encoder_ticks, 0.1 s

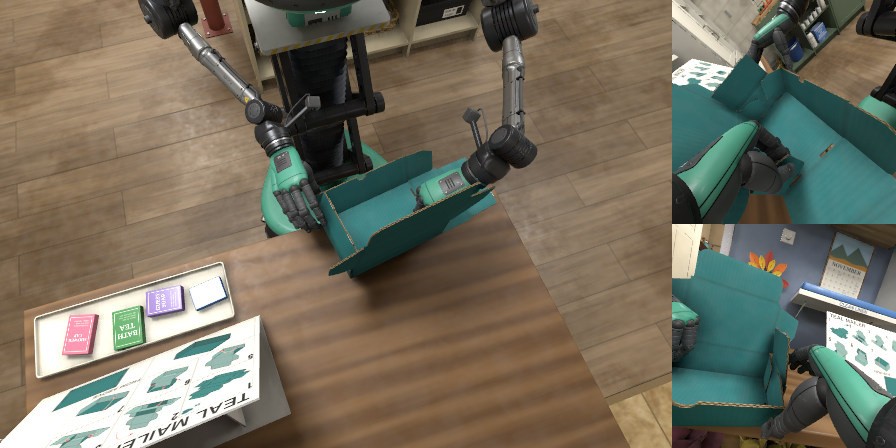R joints -33 18 -16 129 -50 -20 80, 385 -123 872, 62 32 -72, 79 -23 57, 90, tips 15 -6 124, 21 99 125, 4 99 125, -13 100 122, -28 99 105. L joints 30 32 -35 95 72 -76 -61, 448 98 843, 7 -1 -100, 2 100 -1, 0, tips 19 -40 123, 22 -53 126, 4 -48 123, -11 -43 119, -24 -49 109. Torso joints 305. Base. Camera 700 -198 1598, -35 12 -93, 32 95 1
1672,2256,1863,3512,1480,1817,2958,90,15,-6,124,21,99,125,4,99,125,-13,100,122,-28,99,105,2393,2417,1650,3127,2863,1181,1351,0,19,-40,123,22,-53,126,4,-48,123,-11,-43,119,-24,-49,109,305,0,0,2048

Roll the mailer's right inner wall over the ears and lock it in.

1685,2293,1861,3505,1493,1838,2949,90,15,-5,125,21,99,125,4,100,125,-13,99,122,-28,99,105,2392,2412,1645,3110,2864,1181,1345,0,19,-70,107,19,-32,116,5,-43,120,-11,-44,120,-27,-49,109,305,0,0,2048
